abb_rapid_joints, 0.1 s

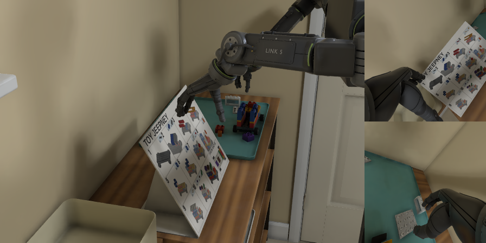R joints 66 93 -113 110 23 -52 116, 336 -539 894, 1 1 -100, 51 -86 0, 43, tips 12 11 104, 20 67 105, 6 67 105, -8 33 55, -18 33 50. L joints 117 74 -120 121 78 -49 28, 483 258 1119, 0 0 -100, -91 42 0, 81, tips 13 10 103, 18 -89 104, 3 -90 105, -11 -90 102, -24 -88 86. Torso joints 831. Base. Camera 465 1296 1570, 6 -91 -41, -100 -6 -1
T_ROB_R: MoveAbsJ [66.3,93.5,-112.7,109.9,23.3,-52.4,116.0], vmax, fine, tool0;
T_ROB_R: g_MoveTo 43.2;
T_ROB_R: Set_thumb [12.1,11.0,104.4];
T_ROB_R: Set_index [19.6,66.9,105.5];
T_ROB_R: Set_middle [5.7,66.6,104.8];
T_ROB_R: Set_ring [-8.4,33.5,55.2];
T_ROB_R: Set_little [-18.3,32.9,50.1];
T_ROB_L: MoveAbsJ [117.4,73.5,-120.1,121.5,78.1,-48.9,27.6], vmax, fine, tool0;
T_ROB_L: g_MoveTo 80.6;
T_ROB_L: Set_thumb [12.7,10.4,103.3];
T_ROB_L: Set_index [17.7,-89.0,104.2];
T_ROB_L: Set_middle [3.3,-89.6,105.2];
T_ROB_L: Set_ring [-10.5,-90.1,102.1];
T_ROB_L: Set_little [-23.6,-87.9,85.7];
Set_torso [831.1];
Set_base [0.0,0.0,0.0];

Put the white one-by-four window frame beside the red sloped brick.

T_ROB_R: MoveAbsJ [67.0,89.8,-111.2,104.8,30.2,-58.1,119.8], vmax, fine, tool0;
T_ROB_R: g_MoveTo 43.1;
T_ROB_R: Set_thumb [12.3,10.4,104.3];
T_ROB_R: Set_index [19.6,66.7,105.4];
T_ROB_R: Set_middle [5.7,66.7,104.8];
T_ROB_R: Set_ring [-8.4,33.8,55.4];
T_ROB_R: Set_little [-18.2,32.9,50.1];
Set_base [0.0,0.1,0.0];
